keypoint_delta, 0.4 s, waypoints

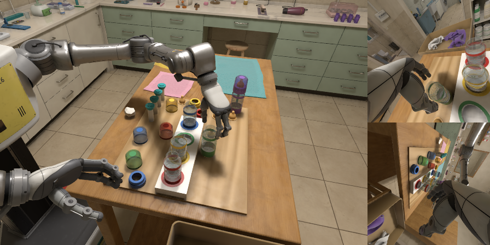R -159 447 274, 88 42 -20, 14 16 98, 78, tips 11 4 134, 25 98 136, 6 98 135, -11 99 131. L 105 504 581, 0 100 1, -55 -1 83, 71, tips 11 -7 134, 25 -93 135, 7 -94 135, -11 -43 71. Base. Camera 1499, 1 64 77, 100 -2 0

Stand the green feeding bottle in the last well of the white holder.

R500500500501501505500499496t500500500i500499500m500499500r500500500 L499532500508501488494499510t501494500i500508500m500508500r500500499 B500500500
